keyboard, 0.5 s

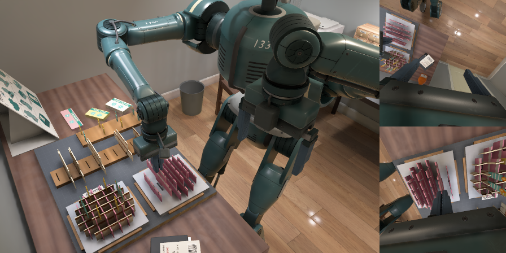R -90 656 607, 0 100 1, -83 0 -56, 2. L 146 390 404, 0 100 0, 69 0 -73, 110. Base. Camera 771, 0 64 77, 100 0 0

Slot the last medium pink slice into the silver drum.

R> d2 f12 s1 x2
